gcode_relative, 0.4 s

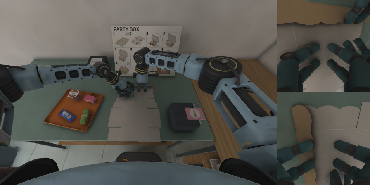R 513 -19 11, -14 0 -99, -99 0 14, 32, tips 19 -25 110, 19 24 110, -19 24 110, -19 -23 109. L 472 52 21, 1 -52 -85, 1 -85 52, 13, tips 19 15 131, 19 -14 131, -19 -14 131, -19 15 131. Base. Head 0 54. Camera 124 1 516, 58 0 -81, 0 -100 0

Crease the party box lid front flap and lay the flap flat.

T1 G91 G1 X0.2 Y0.4 Z-5.6 A0.0 B-0.1 C0.2 S36.9
T1 M100 (thumb) 0.0 -1.0 0.1
T1 M100 (ring) 0.0 -3.4 1.2
T2 G91 G1 X0.0 Y0.0 Z0.0 A0.0 B0.0 C0.0 S24.0
